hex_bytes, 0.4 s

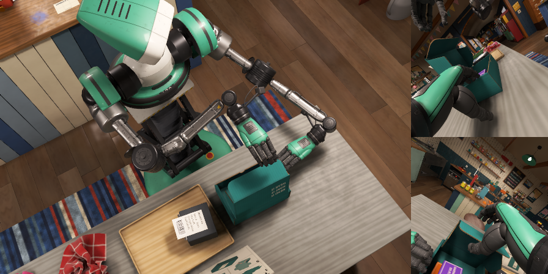R 91 1243 547, 30 88 -37, 43 -47 -77, 65, tips 15 6 125, 21 86 125, 4 86 125, -12 87 122, -27 89 109. L 168 1476 614, -46 83 -31, 69 56 46, 89, tips 15 5 124, 21 -99 125, 4 -99 125, -12 -99 122, -27 -97 106. Base. Camera 2395, -8 89 44, 100 9 0

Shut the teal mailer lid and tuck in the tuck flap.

7E793A89E8307B983C5228008008008008008008008008008008008008008008008008008008008008003AC80080080080380C7F380180D7FF800800800800800800800800800
